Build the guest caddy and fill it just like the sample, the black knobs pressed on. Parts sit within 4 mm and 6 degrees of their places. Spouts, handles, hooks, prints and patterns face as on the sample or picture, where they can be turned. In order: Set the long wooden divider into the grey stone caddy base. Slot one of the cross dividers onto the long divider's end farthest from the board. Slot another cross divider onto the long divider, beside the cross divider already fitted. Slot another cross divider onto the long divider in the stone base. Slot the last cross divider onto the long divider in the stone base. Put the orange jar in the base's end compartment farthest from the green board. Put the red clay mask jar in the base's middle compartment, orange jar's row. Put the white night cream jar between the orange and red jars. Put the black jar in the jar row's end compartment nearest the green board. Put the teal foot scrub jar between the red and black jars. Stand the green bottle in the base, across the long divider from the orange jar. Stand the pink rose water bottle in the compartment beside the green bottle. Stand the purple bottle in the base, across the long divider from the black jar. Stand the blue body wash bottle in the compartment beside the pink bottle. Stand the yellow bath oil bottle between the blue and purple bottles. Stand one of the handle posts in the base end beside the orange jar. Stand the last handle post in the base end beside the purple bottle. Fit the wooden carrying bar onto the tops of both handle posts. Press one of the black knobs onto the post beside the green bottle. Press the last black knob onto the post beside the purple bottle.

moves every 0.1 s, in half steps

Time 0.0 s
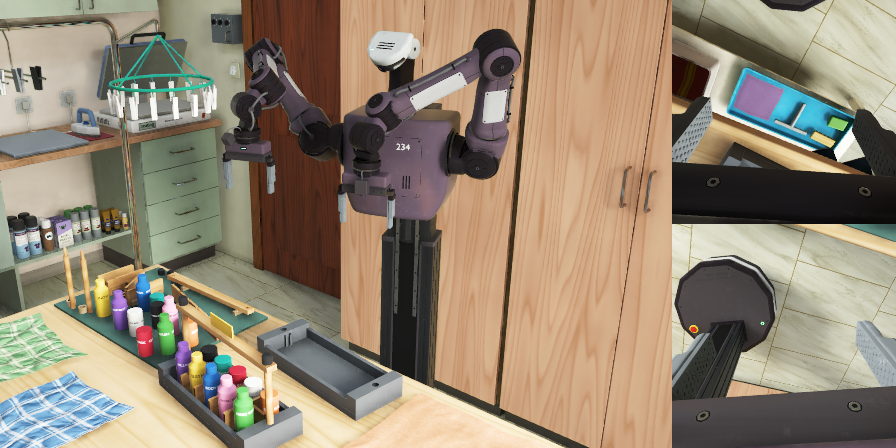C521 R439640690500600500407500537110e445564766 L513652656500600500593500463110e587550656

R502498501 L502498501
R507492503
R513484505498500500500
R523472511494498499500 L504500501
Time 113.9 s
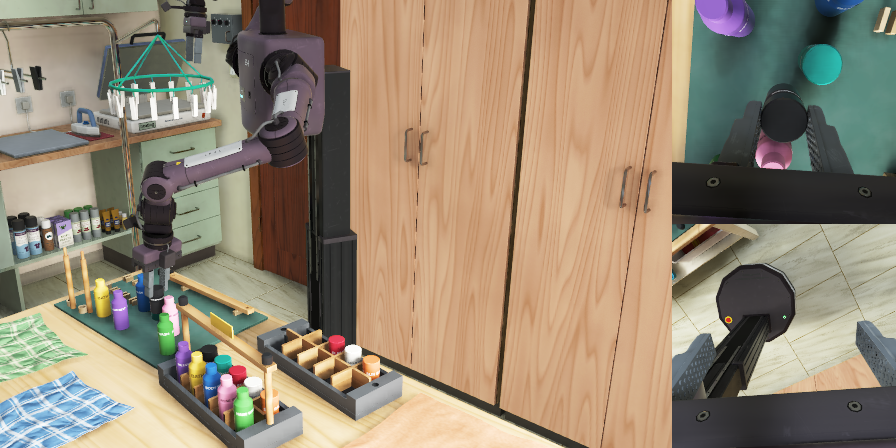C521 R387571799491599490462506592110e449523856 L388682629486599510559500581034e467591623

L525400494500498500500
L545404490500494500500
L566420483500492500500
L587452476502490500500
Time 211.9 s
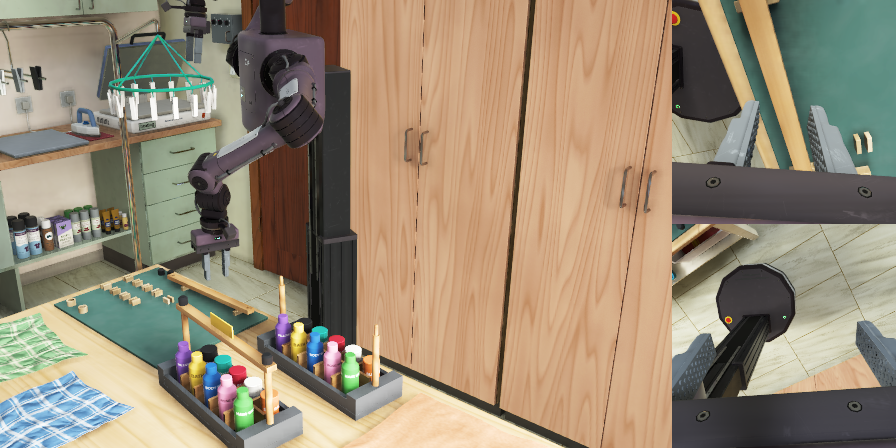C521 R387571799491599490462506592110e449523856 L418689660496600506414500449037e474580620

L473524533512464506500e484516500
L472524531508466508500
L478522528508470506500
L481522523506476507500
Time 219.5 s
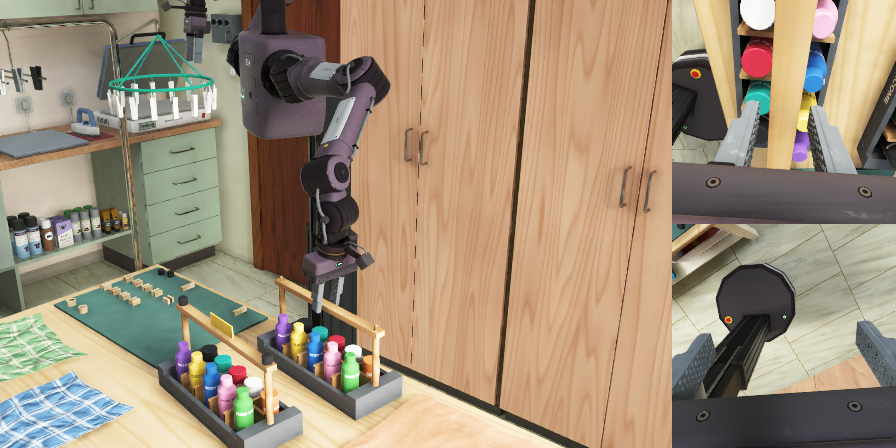C521 R387571798491599490462506592110e448523856 L488668577489598513424500436037e510561632

hold
hold
hold
L500486502
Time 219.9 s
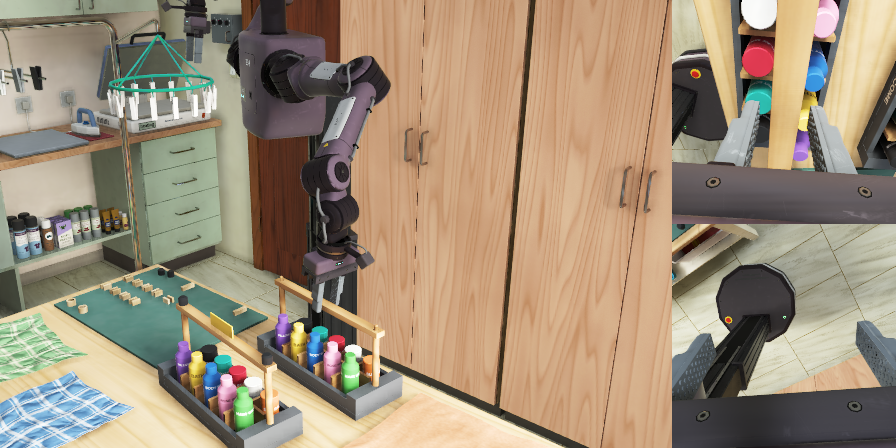C521 R387571798491599490462506592110e448523856 L488668577489598513424500436037e510561632

L499470502500500500496
L497450507500502500500
L495434513498506499500e521482518
L482432529495518497500e528480524
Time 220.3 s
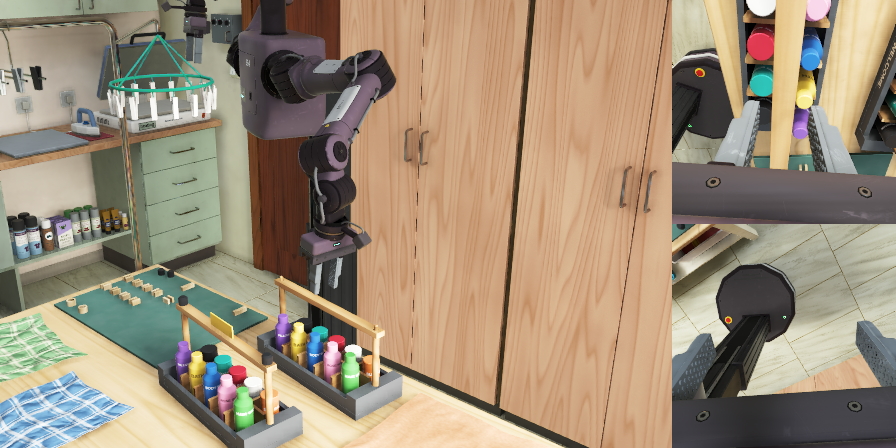C521 R387571798491599490462506592110e449523856 L487656578490599512421500438036e513558635

L469440542495528495500e524470525
L460462550493532496500e515464521
L457486553492534494500e512474518
L455502554491536496500e511488514
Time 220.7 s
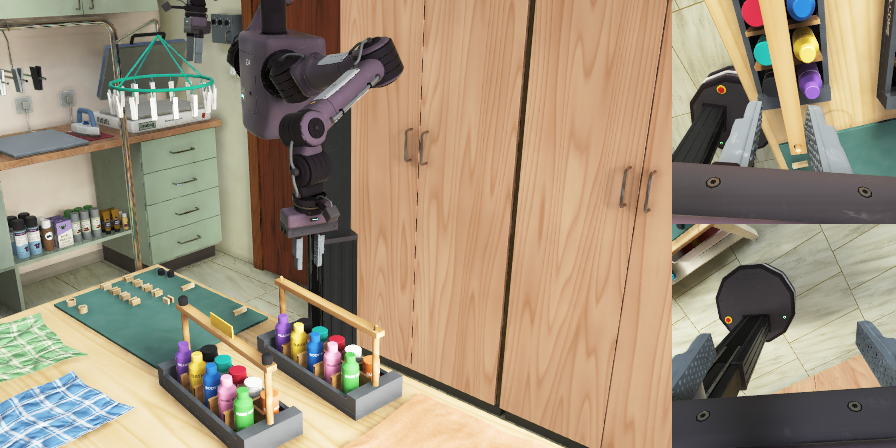C521 R387571799491599490462506592110e448523856 L477650590497600507407500464033e518551640

L456510551491536498500
L458512551491534498500
L457514553489534498500
L457516553489534498500
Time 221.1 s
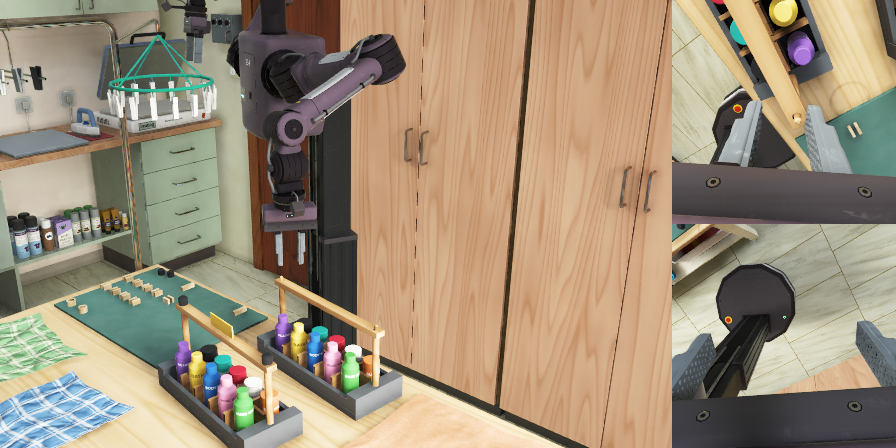C521 R387571798491599490462506592110e448523856 L468653600500600501401500486033e519550641

L457516553489534498500
L454514552490536500500
L454514552490536500500
L454516552490534502500e494510491
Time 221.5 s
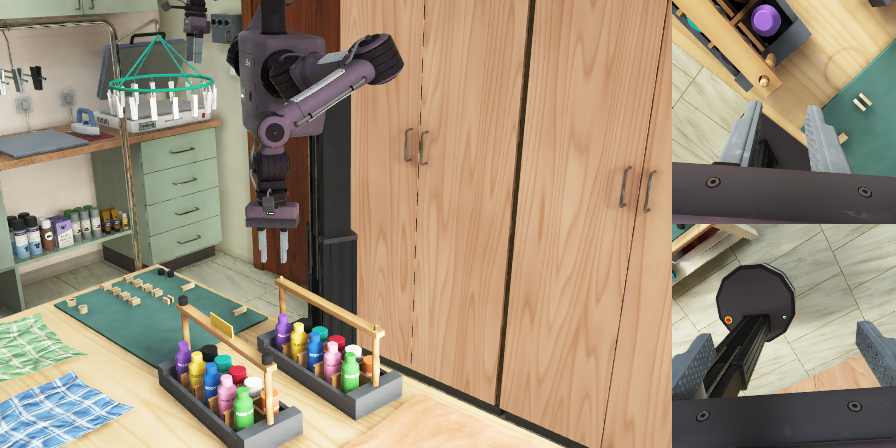C521 R387571799491599490462506592110e448523856 L457657612499600492401500516033e518551640

L455516554490534502500e493514489
L454514552490534502500
L453514552491536504500
L453516554491536504500
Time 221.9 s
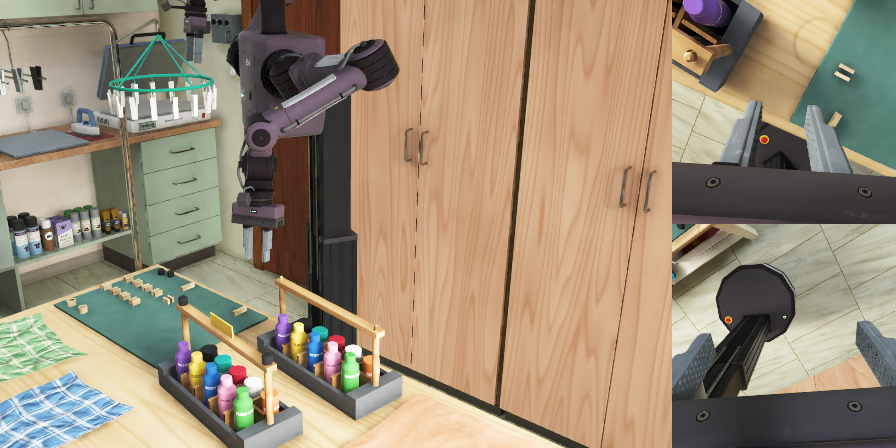C521 R387571799491599490462506592110e448523856 L448660622494599486408500539033e515553637

L455516554489534505500
L455514554491534506500
L453514552491536506500
L453514554492536508500
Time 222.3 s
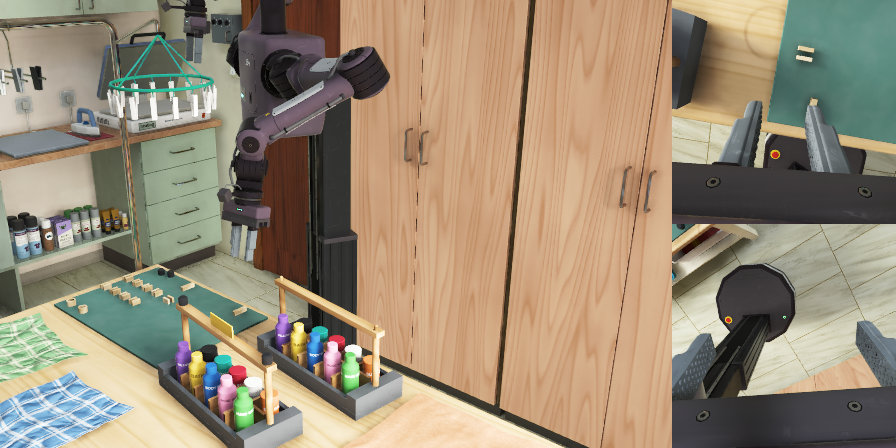C521 R387571799491599490462506592110e448523856 L437664633486597482422500563033e510556632

L453514554492534508500
L455514554494534508500
L453516554494534508500
L453516554494534510500
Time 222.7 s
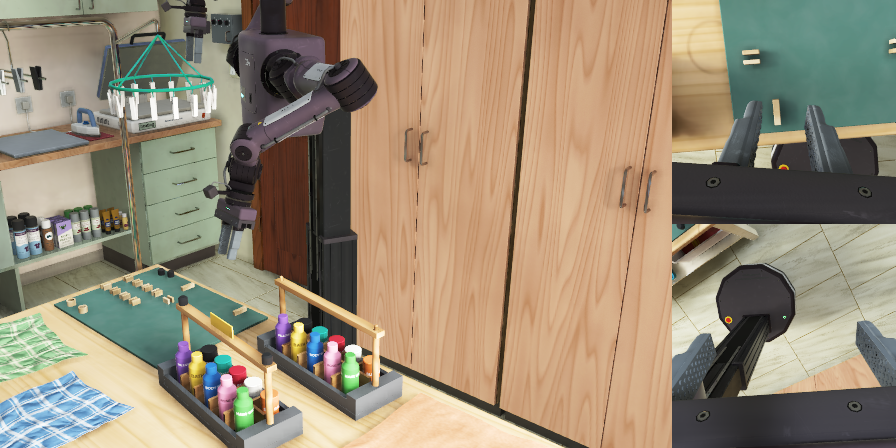C521 R387571799491599490462506592110e448523856 L427668645475595482441500581033e503562628

L453514554494536510500
L453512554494536510500
L454514558496534509500
L453514556496534511500
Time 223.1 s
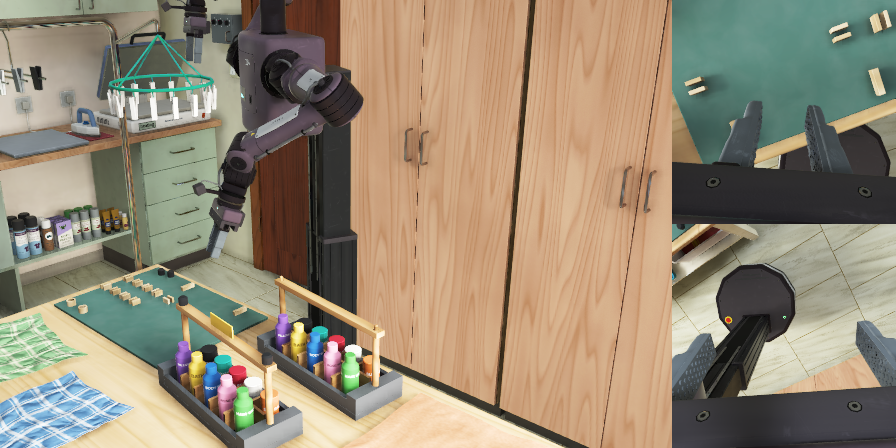C521 R387571799491599490462506592110e448523856 L416671657464592486465500594033e495569624

L453514556496536511500
L453514556496536511500
L454514558498534511500
L454514558500534510500
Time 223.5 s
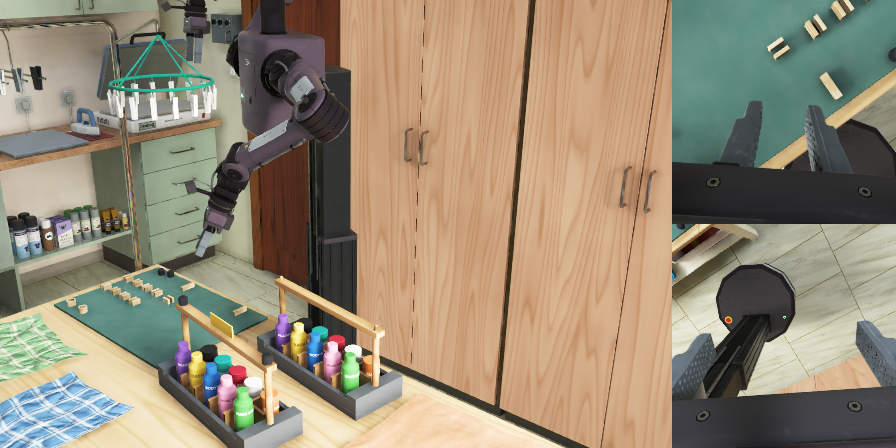C521 R387571799491599490462506592110e448523856 L405675669455589496491500600033e488577622

L454514558501536512500e460532497
L454514558501536512500
L454512558501536512500
L456514559502534510500
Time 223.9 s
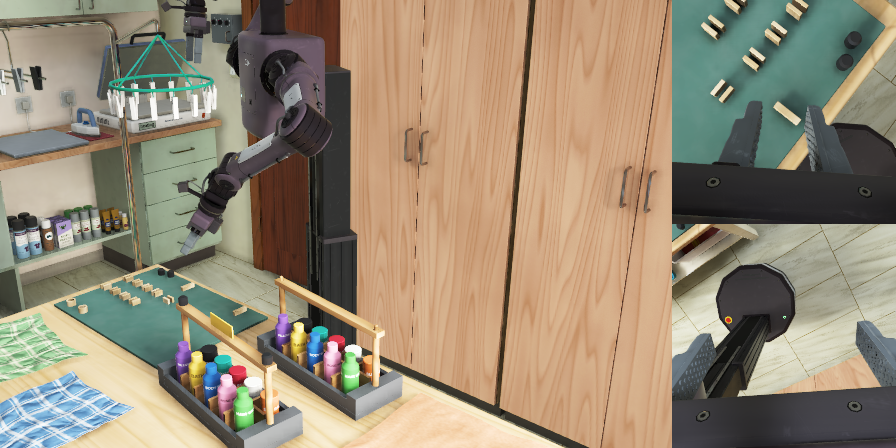C521 R387571799491599490462506592110e449523856 L395678682448585509518500598033e479585622

L456514557502534510500
L456518557503536512500
L456524559505536511500
L458534559504534509500
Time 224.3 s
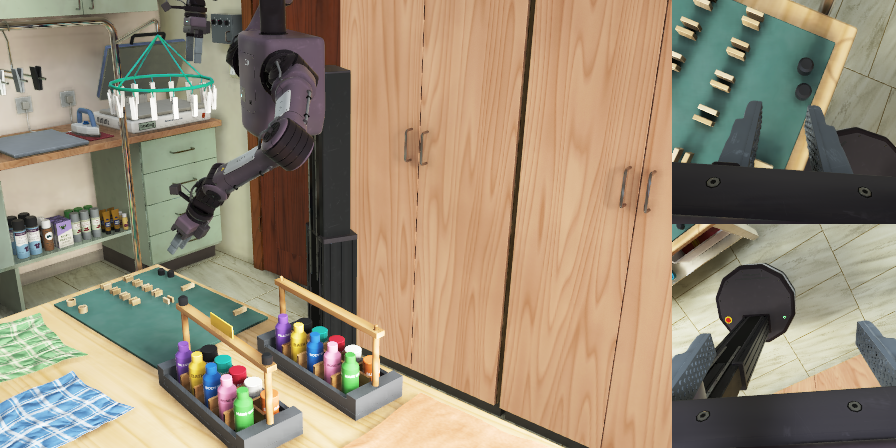C521 R387571799491599490462506592110e449523856 L384683695446580526544500590033e469593624

L462542556504532509500
L471552544504526507500
L480558529503518505500
L491548516503510503500
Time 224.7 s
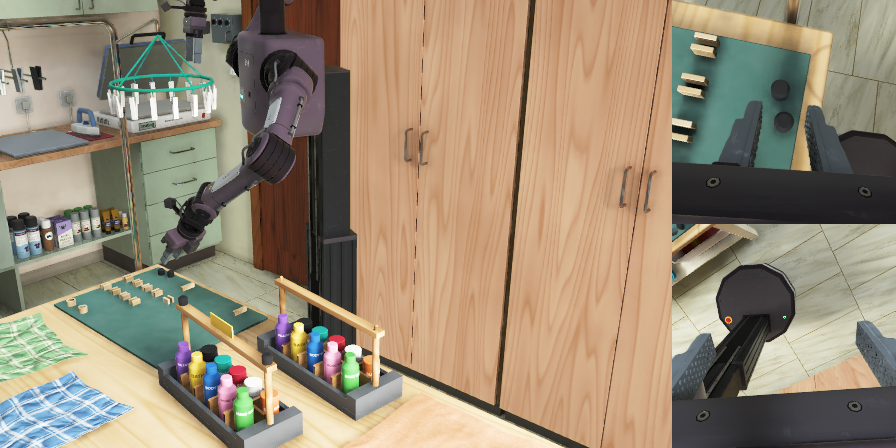C521 R387571799491599490462506592110e449523856 L378695703448577537559500581033e459602628

L499530506
L504516499
L502504500
hold
hold
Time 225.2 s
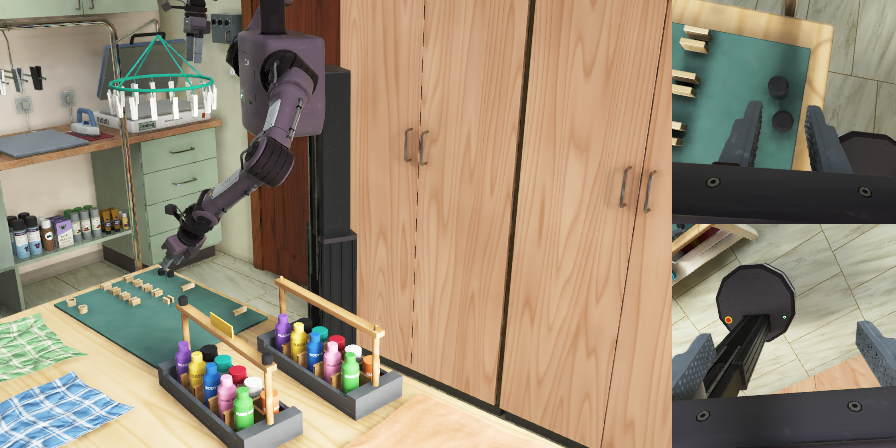C521 R387571799491599490462506592110e449523856 L378698704448577538559500581033e458604630

hold
hold
L502498500
L503498497
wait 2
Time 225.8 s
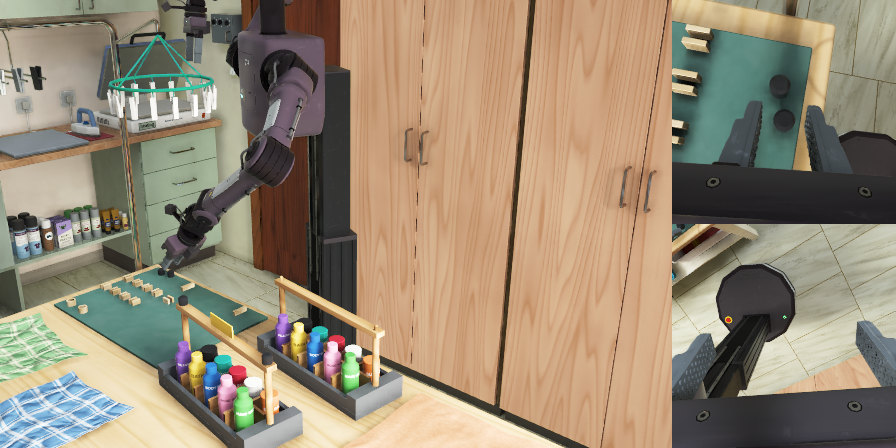C521 R387571799491599490462506592110e449523856 L378698703448577538559500581033e458604629

hold
L502514501
L503530503
L505532503
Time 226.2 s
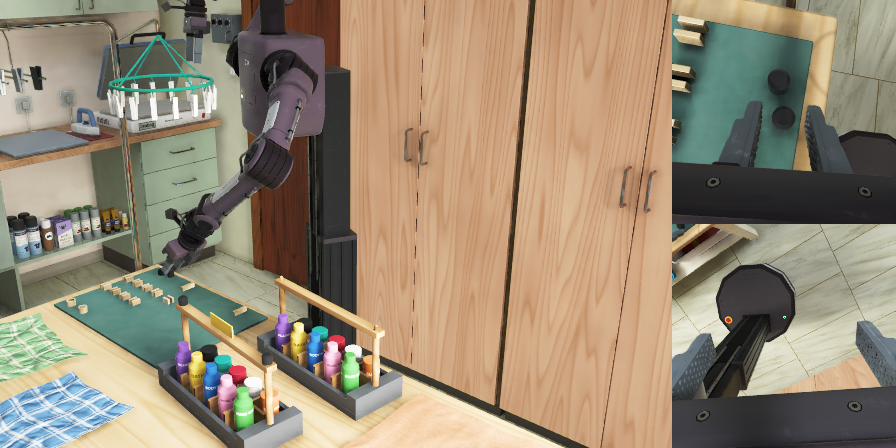C521 R387571799491599490462506592110e449523856 L378703704448577538559500581033e457606631

L504526501
L502514500
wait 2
L502498500500500500467
hold
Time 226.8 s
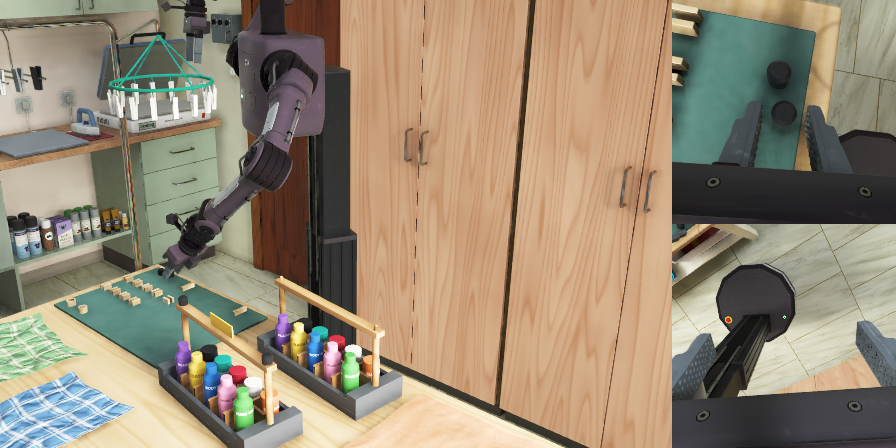C521 R387571799491599490462506592110e449523856 L379705704448577538559500581033e457608632

hold
hold
hold
hold
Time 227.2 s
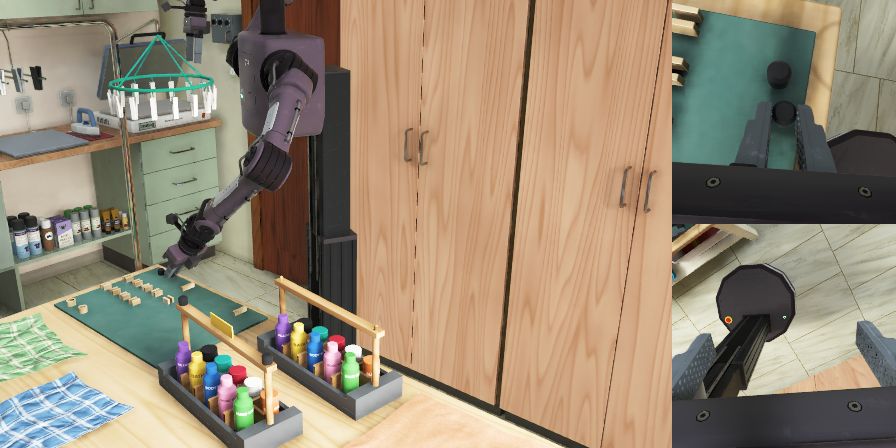C521 R387571799491599490462506592110e449523856 L378705704448577538559500581018e457608632

hold
hold
L502486501
L502470501
L502448500
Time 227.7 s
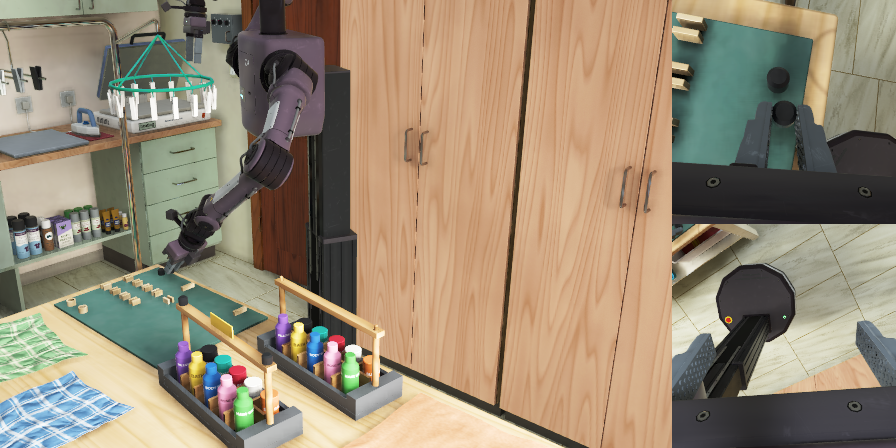C521 R387571799491599490462506592110e449523856 L379701704448577538559500581018e457606631

L503430497
L510412490500496500500
L516400482500492500500
L528402469500488500500
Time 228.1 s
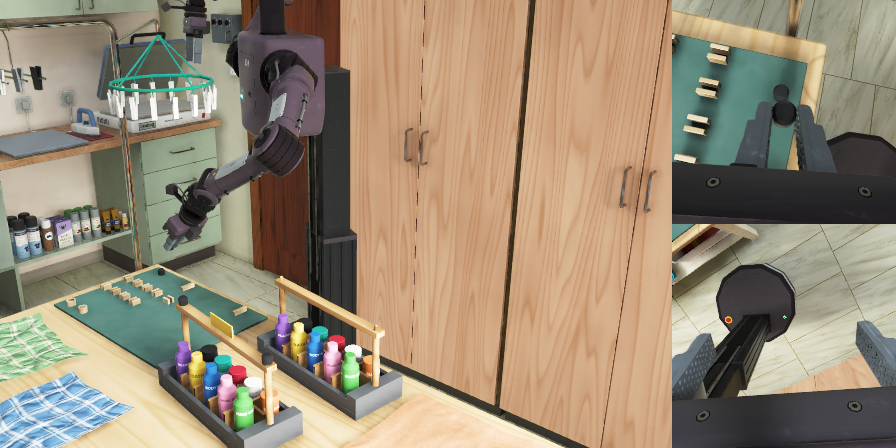C521 R387571799491599490462506592110e449523856 L381681700447577535556500583018e464597625

L539412454500484500500
L552432439500478500500
L563452426500472500500
L569470418500468500500
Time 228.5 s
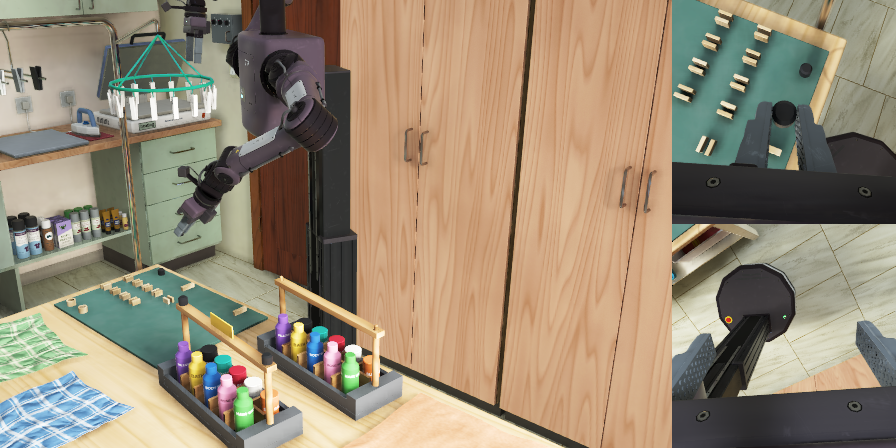C521 R387571799491599490462506592110e449523856 L393667686441577525539500592018e482582622

L571482416500466500500
L573488415500466500500
L572490413500466500500
L570488414500466500500e563430535
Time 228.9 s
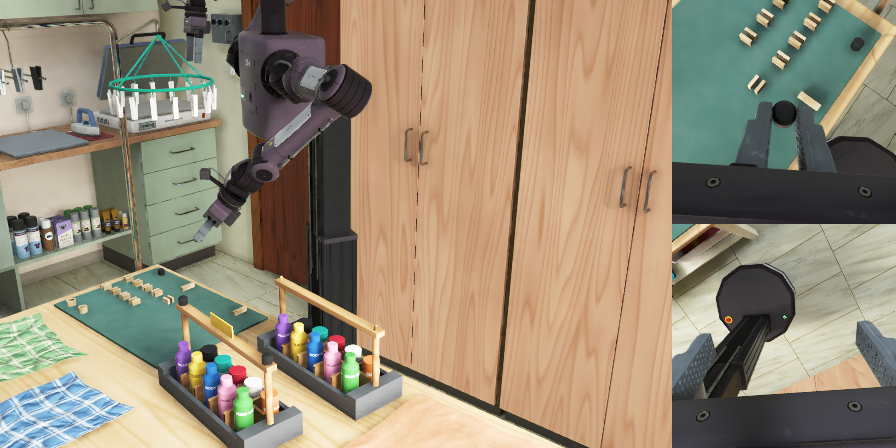C521 R387571799491599490462506592110e449523856 L409665666437577509514500599018e500565626

L572488413500466500500e560432539
L573488415500468500500
L575488415500468500500
L574488413498466500500
